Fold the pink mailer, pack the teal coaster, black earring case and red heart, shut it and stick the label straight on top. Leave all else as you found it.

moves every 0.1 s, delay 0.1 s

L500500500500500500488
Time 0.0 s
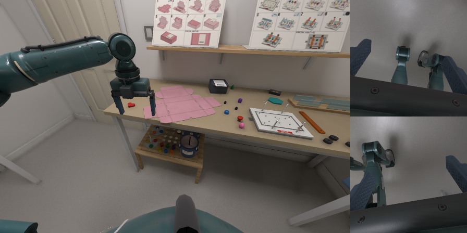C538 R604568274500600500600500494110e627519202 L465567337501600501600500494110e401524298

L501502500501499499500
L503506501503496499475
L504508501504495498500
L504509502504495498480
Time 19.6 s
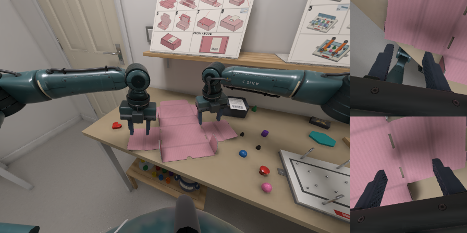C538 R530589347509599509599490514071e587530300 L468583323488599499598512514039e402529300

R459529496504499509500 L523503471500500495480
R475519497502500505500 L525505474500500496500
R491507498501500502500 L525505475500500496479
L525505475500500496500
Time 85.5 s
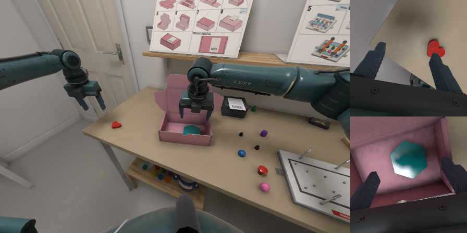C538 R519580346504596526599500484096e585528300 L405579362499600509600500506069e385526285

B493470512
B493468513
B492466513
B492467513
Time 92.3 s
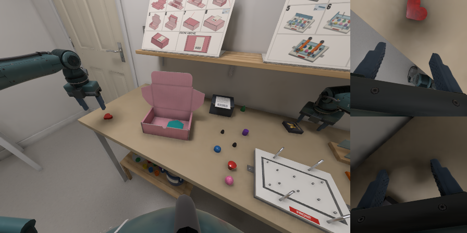C538 R666599360539587529560500420071e622541271 L405579362499600509600500506069e385526285

R484484497510487489500
R473488497509479491503
R468494495505473495500
R466499494501471498503
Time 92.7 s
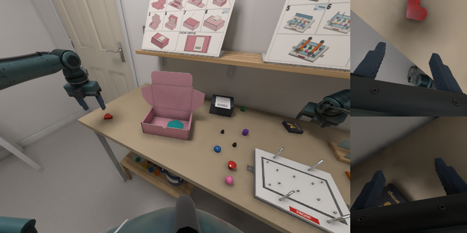C538 R659593359544576548573500432078e629540258 L405579362499600509600500506069e385526285

R467503494498471501500
R470507495495473503491
R481517502492480504500
R492527508489489504485e492499524
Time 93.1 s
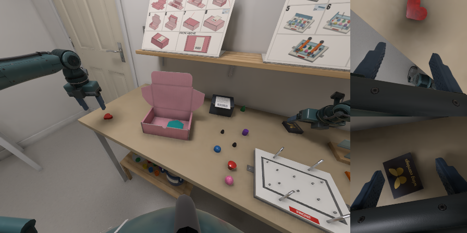C538 R645594356521577560595499468076e633541248 L405579362499600509600500506069e385526285

R498521507491496503500
R500507503
hold
R500500500500500500489
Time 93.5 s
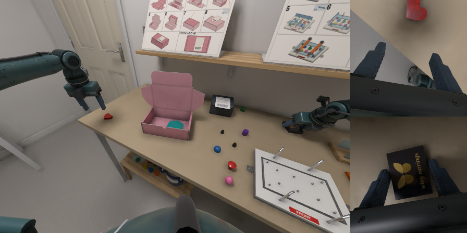C538 R643602358512584553597500478061e631541255 L405579362499600509600500506069e385527285

hold
hold
hold
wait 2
R497485490503500499500
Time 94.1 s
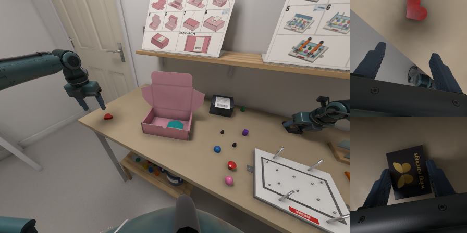C538 R643602358512584553597500478054e630541255 L405579362499600509600500506069e385527285

R494471478505500499500
R492468465504500499500
R489473459502500500500
R482476464501500500500
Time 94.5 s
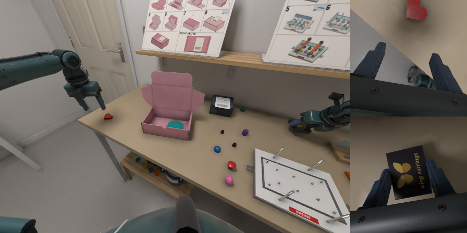C538 R641592349513581557597500478054e634540243 L405579362499600509600500506069e385527285

R474477473
R464479486500500500500
R455481497
R449484503499500500500
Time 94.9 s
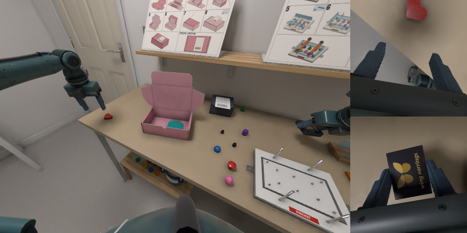C538 R628581337514580558597500477054e635541232 L405579362499600509600500506069e385527285

R447487505
R447490505499501501500
R447492504e495488528
R446494504
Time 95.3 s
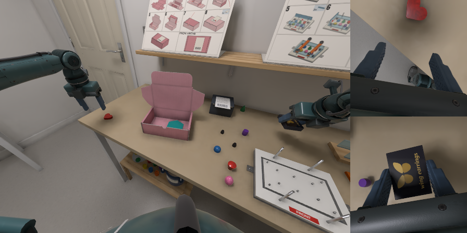C538 R605576338514581557597500476054e634538243 L405579362499600509600500506069e385527285

R446494504499500500500
R446497504
R446498504
R446498504
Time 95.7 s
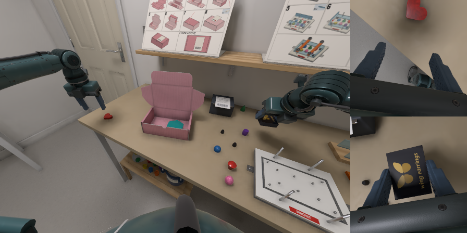C538 R584574339514582556597500476054e630533255 L405579362499600509600500506069e385526285

R446499504499500501500e475485542
R446500504e470484542
R446500504
R446501503
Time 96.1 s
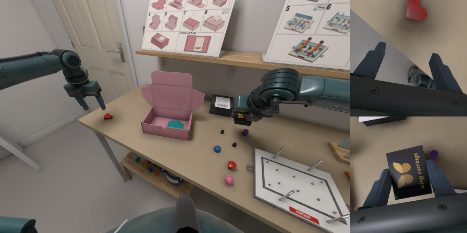C538 R558573340514582555597500476054e615526278 L405579362499600509600500506069e385527285

R446502503499500500500
R446502504
R446501504
R446502504500500501500
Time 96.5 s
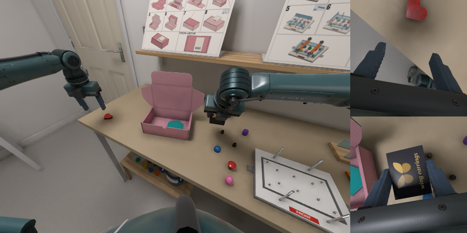C538 R534574342514583554597499476054e596523293 L405579362499600509600500506069e385527285

R446503503
R447502503
R447502503499500500500
R446502503
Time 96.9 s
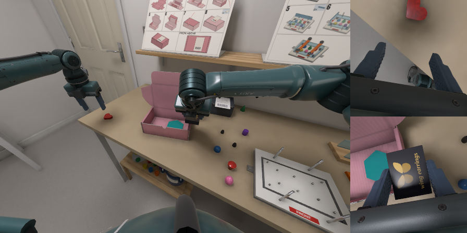C538 R511575343514583553597500475054e574523302 L405579362499600509600500506069e385526285

R450503503
R469502502
R490500501
R501499501500500501500
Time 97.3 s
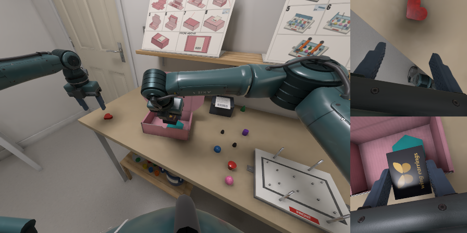C538 R494576343514584552597499475054e561524304 L405579362499600509600500506069e385526285

hold
hold
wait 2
R501500500
hold
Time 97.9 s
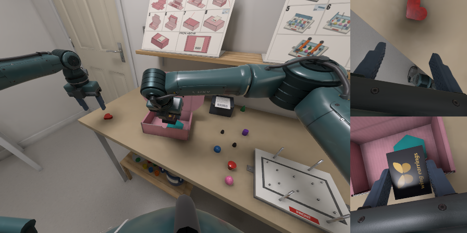C538 R494576343513584552597500475054e561524304 L405579362499600509600500506069e385527285

hold
hold
R505505518500501500500
R509511535
R510520536
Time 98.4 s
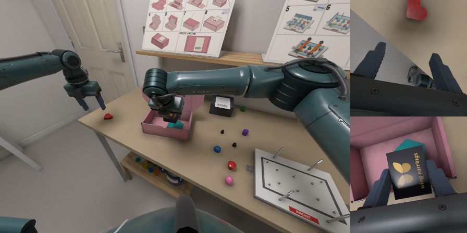C538 R495578349514584552597500474054e561525304 L405579362499600509600500506069e385527285

R507527526501500500500
R504534516
R502537507
R501533503500500500500
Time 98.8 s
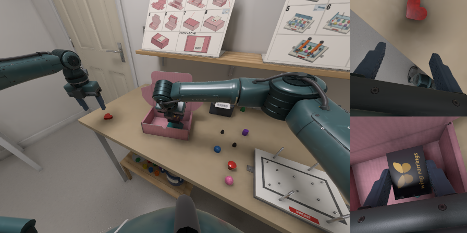C538 R498590359514584553597500474054e561532306 L405579362499600509600500506069e385527285

R500524501500500500510
R500512500500500500505
hold
hold
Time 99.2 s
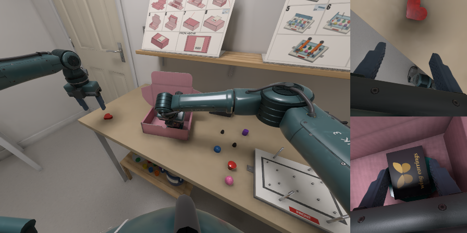C538 R498599359514584553597500474059e560537306 L405579362499600509600500506069e385527285

R499500500500500500509
hold
hold
hold
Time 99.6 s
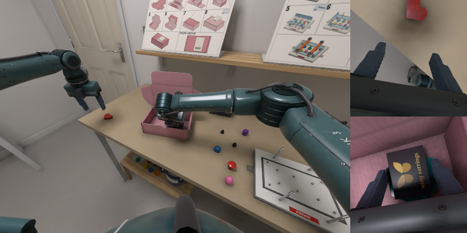C538 R498599359514584553597500474068e560537306 L405579362499600509600500506069e385527285

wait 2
R500481500 L500518513500499500500
R501462499 L500536526
R503457499499500500500 L501542529499499500500
R508462496498500500496 L501539526500499500492
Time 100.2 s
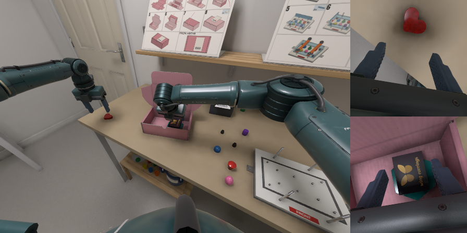C538 R498586359514584552597500474068e561531305 L405591371499600508600500507069e391532292

R523474489497498501500 L500534519
R537485483496497501495 L500529512501499500482
R546491480495497501500 L500516506
R549494478494497501497 L500505502500500500487
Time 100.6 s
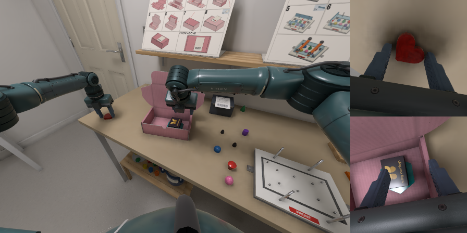C538 R510578354512586549597500477061e572526303 L405603376500600508600500508050e396537297

R550495477493496501500
R550495477493496501497
R549495477494497501500
R549495477494497501497
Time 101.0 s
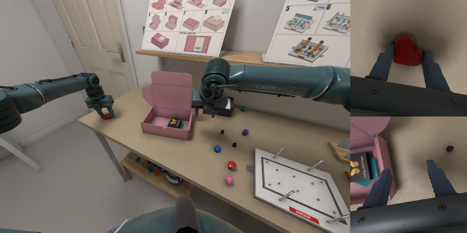C538 R534575343507591541599500483055e600525292 L405603377500600508600500508044e397538298

R550495477493496501500
R550495477493496501500
R550494477494496501500e536503460
R549494477494496501500
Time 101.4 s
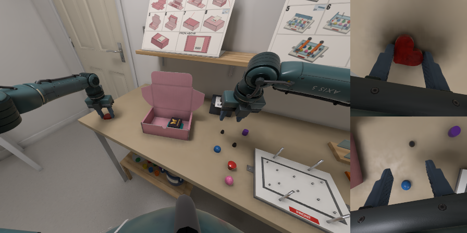C538 R556572333504594533599500490052e618527276 L405603377500600508600500508044e397538298

R549494477493497501500
R546495479494497500500
R528497487496498500500
R509499495
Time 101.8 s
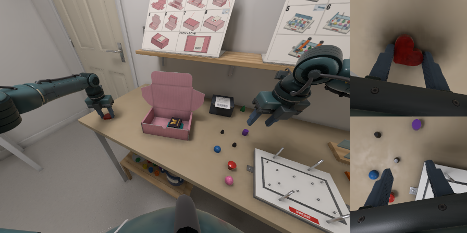C538 R573570326502596526600500494052e626530263 L405603377500600508600500508044e397538298

R500500500
hold
L500497500
L501482500e500490499
